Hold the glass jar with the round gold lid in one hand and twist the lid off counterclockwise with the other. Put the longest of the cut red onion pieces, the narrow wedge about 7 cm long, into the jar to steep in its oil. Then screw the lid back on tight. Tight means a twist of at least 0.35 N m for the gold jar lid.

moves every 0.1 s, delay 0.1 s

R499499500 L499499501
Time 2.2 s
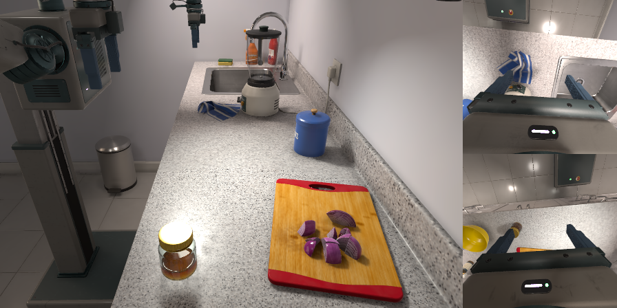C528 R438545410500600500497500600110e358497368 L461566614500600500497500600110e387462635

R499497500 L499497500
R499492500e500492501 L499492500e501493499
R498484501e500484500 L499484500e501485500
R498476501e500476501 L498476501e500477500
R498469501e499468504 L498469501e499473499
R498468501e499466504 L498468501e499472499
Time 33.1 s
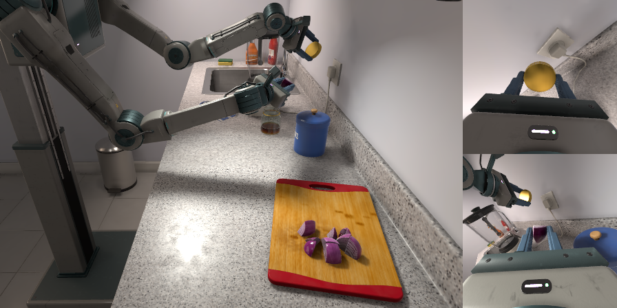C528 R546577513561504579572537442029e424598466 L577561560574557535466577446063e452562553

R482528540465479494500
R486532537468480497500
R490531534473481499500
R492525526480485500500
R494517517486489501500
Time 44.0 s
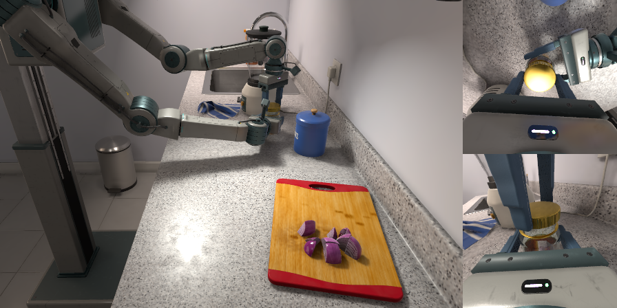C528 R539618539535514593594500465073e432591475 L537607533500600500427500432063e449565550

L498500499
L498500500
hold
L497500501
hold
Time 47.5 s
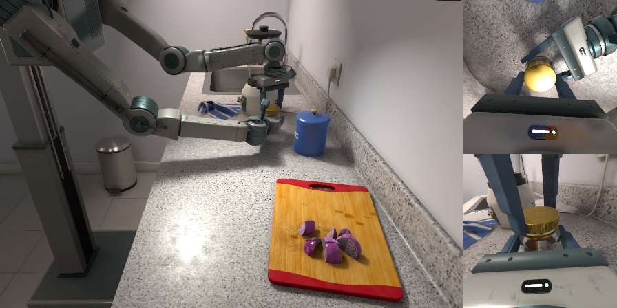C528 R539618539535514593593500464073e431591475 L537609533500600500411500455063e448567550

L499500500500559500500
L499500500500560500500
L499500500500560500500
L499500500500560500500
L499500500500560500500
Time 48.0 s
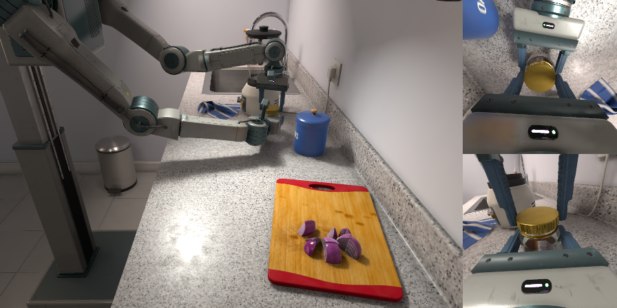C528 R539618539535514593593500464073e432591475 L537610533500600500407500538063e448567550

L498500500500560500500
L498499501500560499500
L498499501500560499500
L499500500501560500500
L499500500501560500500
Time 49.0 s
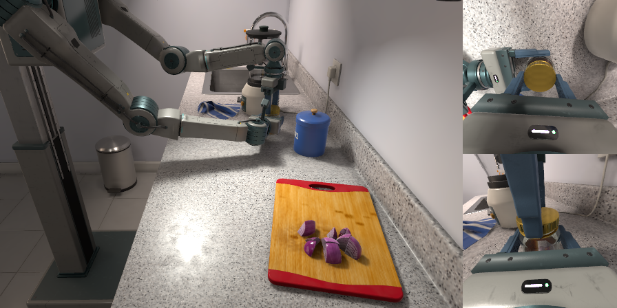C528 R539618539535514593593500464073e432591475 L537610533500600500553500585063e448567550

L499499500501560499500
L499499500500558499500
L499500501500554500500
L499500501500548500500
L498500500500540499500
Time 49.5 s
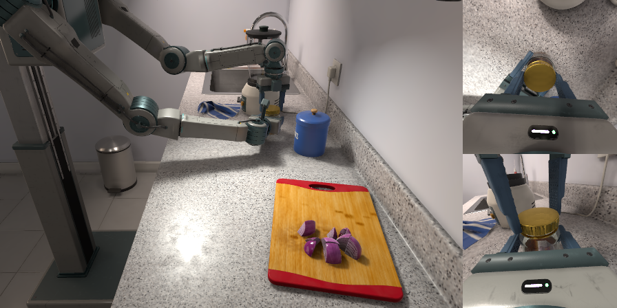C528 R539618539535514593593500464073e432591475 L537610533500600500598500517063e448566550

L498500500500533499500
L499499500500526499500
L499500500500521500500
L499500500500519500500
L499500501500518499500
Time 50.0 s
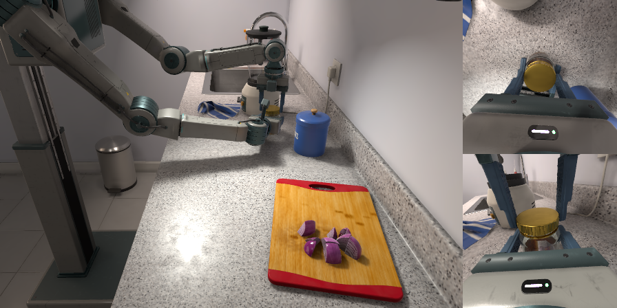C528 R539618539535514593593500464073e432591475 L537610533500600500597500474063e448566550

L499500501500518499500
L499500501500518499500
L499500501500518500500
L499500501500518499500
L499500500500518499500
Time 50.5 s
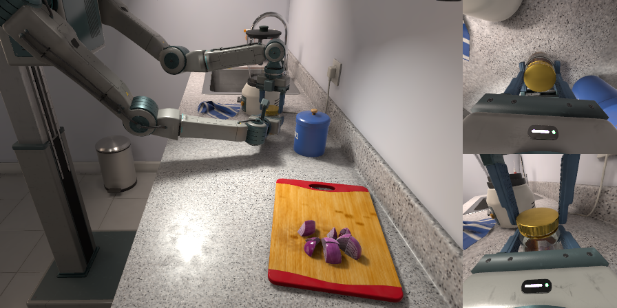C528 R539618539536514592593500464073e431591475 L537610533500600500587500451063e448566550

L499500500500516499500
L499500500500513500500
L499499500500510500500
R499498500500500500500 L499499500500497500500
hold
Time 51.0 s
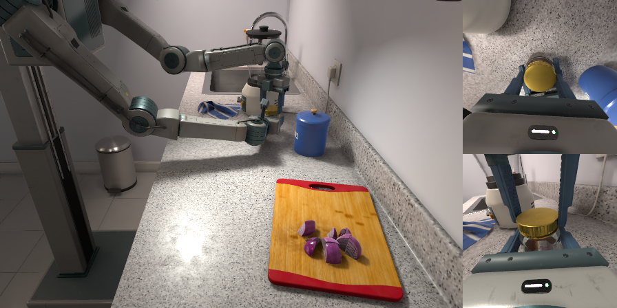C528 R539618539537514592593500463073e431591475 L537610533500600500577500436063e448566550

hold
hold
hold
L498499501500498499522
hold
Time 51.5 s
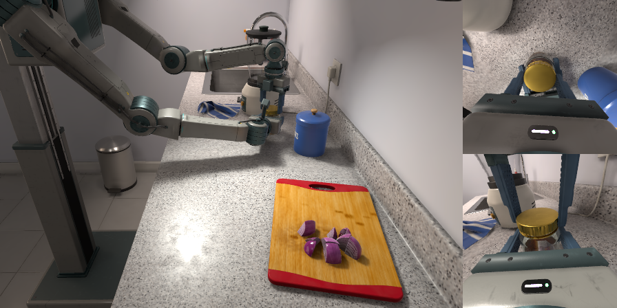C528 R539618539535514593594501465073e432591475 L537610533500600500579501439063e448566550

hold
R499499500 L499499500500498500500
hold
hold
L498495501
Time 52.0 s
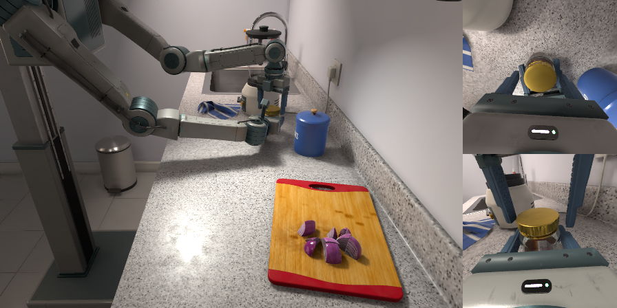C528 R539618539537514592593500463073e431591475 L537610533500600500580500440085e448566550

L498488501
L500476502500499499500
L504459503500499497500
L510446506499498493500
L516439510499498489500
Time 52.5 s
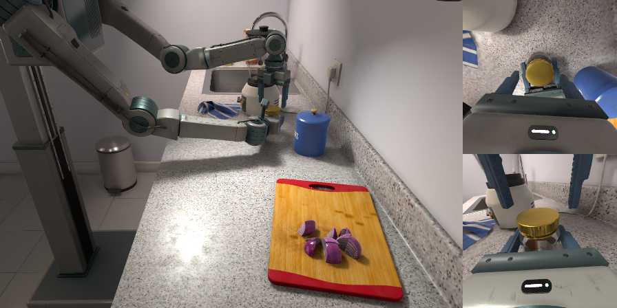C528 R539618539536514592593500463073e431591475 L538602534502600500580499441085e449565550

R498496500 L517445512499497488500
R498490500 L514457511499498490500
R496480496500499500500 L509472508499499493500
R491469488 L504484504
R482467473501497499500 L500493501500500498500
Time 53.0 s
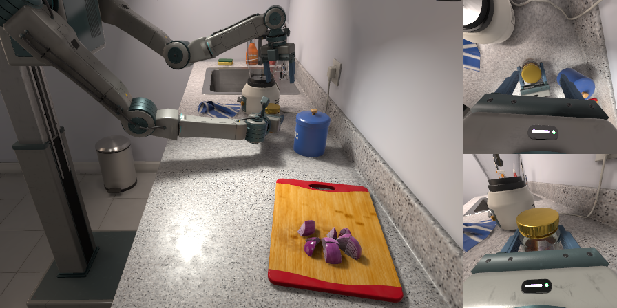C528 R539615538536514592593501464073e430592475 L544583538516599499581487443085e452562551

R473474454501497499500
R467483439501496499500 L497498499
R466491430500497499500
R468494427
R470496426
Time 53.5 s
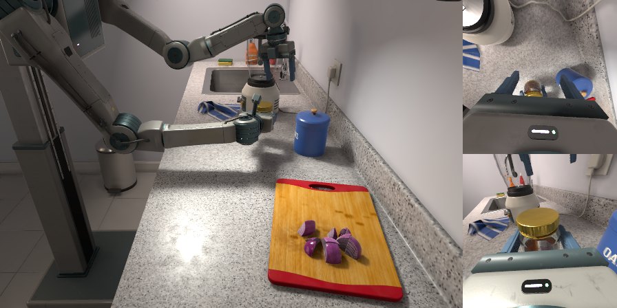C528 R528607516533514594594500467073e420600464 L544582538517599499581486443085e452562551

R471497426500501500500
R471498425
R472498424500502500500
R473498424500503499500
R473498424500503499500
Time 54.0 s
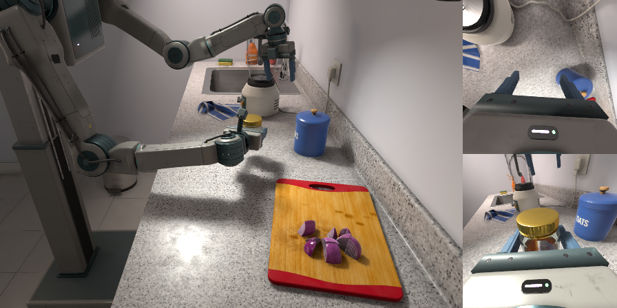C528 R518607488534514593594500466073e408604439 L544582538517599499581486443085e452562551

R473498425500504500500
R473497425501504500500
R473497426501505500500
R473497426500505500500
R473497426500506500500
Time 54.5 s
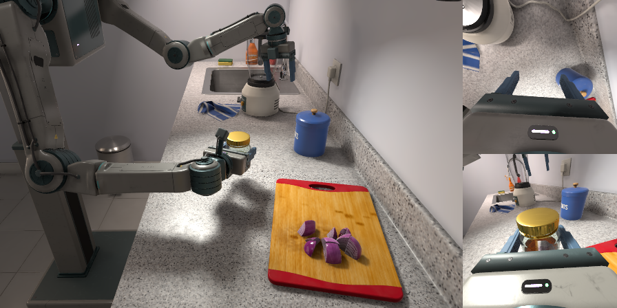C528 R506607452540514591592500460073e395600412 L544582538517599499581486443085e452562551

R472497426500507500500
R472497426500507499500
R471496427500508499500
R471496427500509500500
R470497427500510500500
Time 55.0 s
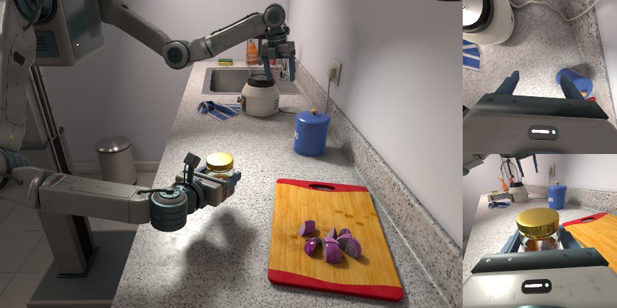C528 R495607420549514586587500451073e381587389 L544582537517599499581486443085e452562551

R470497427500511500500
R470497427500512500500
R470497426500513500500
R471499429500514500500
R475505434500514499500
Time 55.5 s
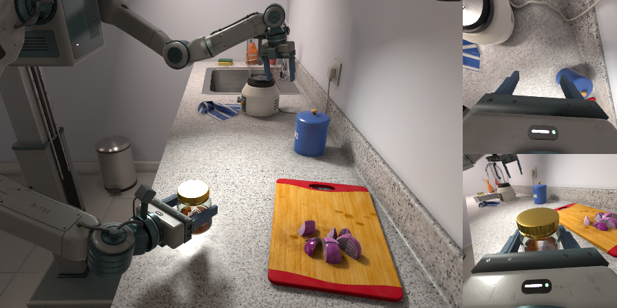C528 R483607388563514577578500437073e368569373 L544582538517599499581486443085e452562551

R481514449500512499500
R488524470
R494528488500504500500
R498525499
R499516502 L499499502
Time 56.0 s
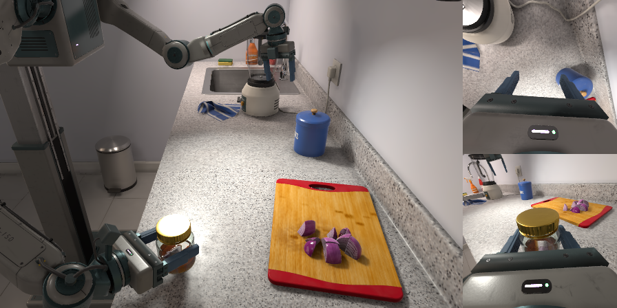C528 R477614371572513568569500428073e365565371 L544582537517599499581486443085e452562551

hold
R498501502
hold
hold
hold
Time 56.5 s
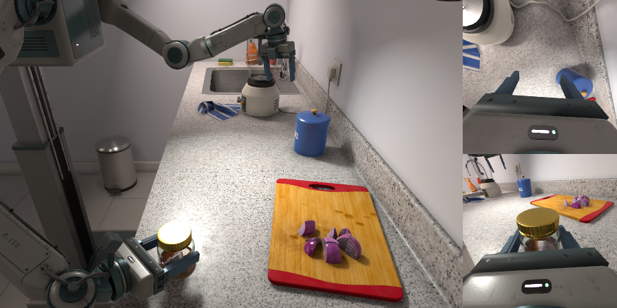C528 R477618371572514568568500427073e366569373 L544582538517599499581486443085e452562551

hold
hold
hold
L499498502
hold
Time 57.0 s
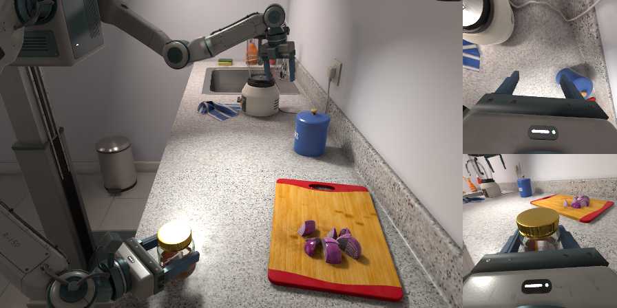C528 R477618371572514568568500427073e366569373 L544582538517599499581486443085e452562551

hold
hold
R499498501500500500537
hold
hold
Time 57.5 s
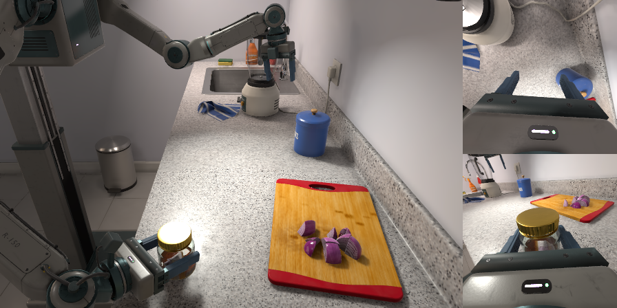C528 R477618371572514568569500427073e366569373 L544582538517599499581486443085e452562551

hold
hold
hold
hold
hold
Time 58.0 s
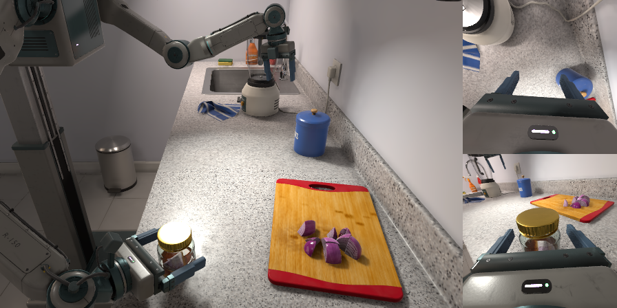C528 R477618371572514568569500427110e366569373 L544582538517599499581486443085e452562551

R498497501
R495494498
R491489494
R482479485
R473469478
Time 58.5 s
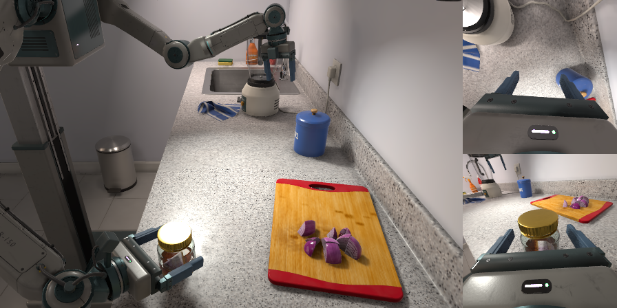C528 R476617370572514568568500427110e366568372 L545582538517599499581486443085e452562551

R467461472
R465460471
R472466477
R480474484
R489484492
